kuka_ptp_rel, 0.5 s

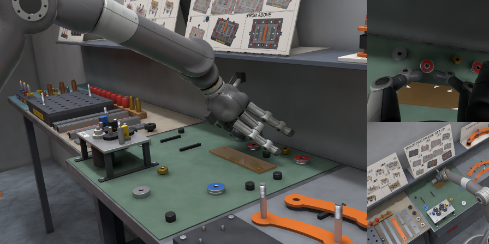R joints 20 33 3 85 -16 33 84, 781 -245 37, 51 -21 -83, -28 -96 7, 21, tips 0 -23 158, 30 125 157, 0 21 161, -30 122 159. Torso joints 592. Base. Camera -133 -750 388, 76 60 -27, 60 -80 -9

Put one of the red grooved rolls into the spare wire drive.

PTP_REL {A1 0.51, A2 0.50, A3 0.29, A4 -0.64, A5 0.22, A6 -0.19, A7 -0.73}
GRIP(21.7)
